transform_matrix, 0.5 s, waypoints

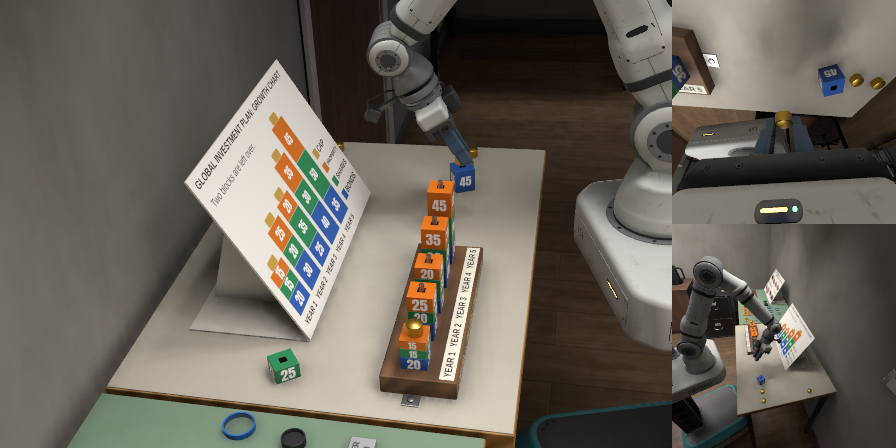R 341 -164 124, -49 4 -87, -7 -100 0, 23. Base. Camera 594 1162 861, -2 -84 -54, -99 8 -8
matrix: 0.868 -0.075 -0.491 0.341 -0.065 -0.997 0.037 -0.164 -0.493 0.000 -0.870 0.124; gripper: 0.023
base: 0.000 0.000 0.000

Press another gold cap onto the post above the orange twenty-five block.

matrix: 0.854 -0.166 -0.494 0.386 -0.141 -0.986 0.087 -0.042 -0.501 -0.004 -0.865 0.199; gripper: 0.000
base: 0.001 0.000 0.000
